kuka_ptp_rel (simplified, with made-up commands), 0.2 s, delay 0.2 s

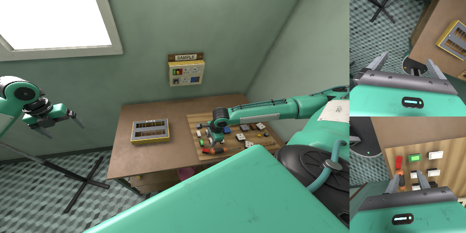R joints 78 80 -111 132 65 -68 -20, 357 -366 105, 1 0 -100, 98 -22 1, 50. L joints 64 46 -52 104 76 -112 49, 579 277 295, 0 0 -100, 0 -100 0, 110. Torso joints 705. Base. Head -24 49. Camera 126 -33 714, 60 -27 -75, -41 -91 0

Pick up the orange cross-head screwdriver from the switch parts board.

R: PTP_REL {A1 -2.66, A2 4.22, A3 -1.44, A4 -1.47, A5 -1.90, A6 4.17, A7 -4.48}
L: PTP_REL {A1 0.02, A2 -0.09, A3 -0.06, A4 -0.23, A5 -0.06, A6 0.03, A7 -0.12}
